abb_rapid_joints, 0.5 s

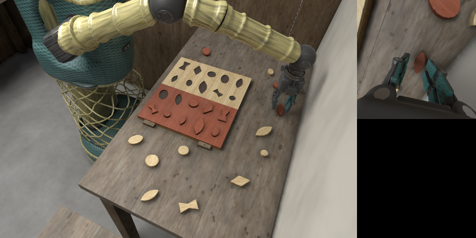R joints 122 -7 21 59 -16 -66 97, 941 24 50, 0 0 -100, 96 28 0, 43. Torso joints 476. Base. Camera 906 -813 852, -29 55 -78, 88 47 0
MoveAbsJ [122.3,-6.6,21.1,58.6,-15.6,-65.5,97.5], vmax, fine, tool0;
g_MoveTo 43.0;
Set_torso [475.8];
Set_base [0.0,0.0,0.0];

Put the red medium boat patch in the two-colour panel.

MoveAbsJ [121.3,-6.9,21.0,57.2,-15.7,-65.5,96.8], vmax, fine, tool0;
Set_base [0.2,0.0,0.0];
